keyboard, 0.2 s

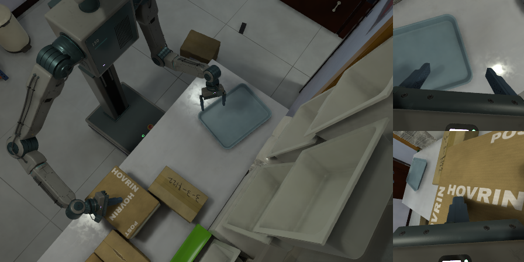R -278 1435 161, 76 59 27, -21 61 -77, 0. L 185 1419 668, 12 90 -42, -96 0 -29, 110. Camera 1614, 6 94 34, 100 -7 0

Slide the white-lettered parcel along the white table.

R> a24 w18
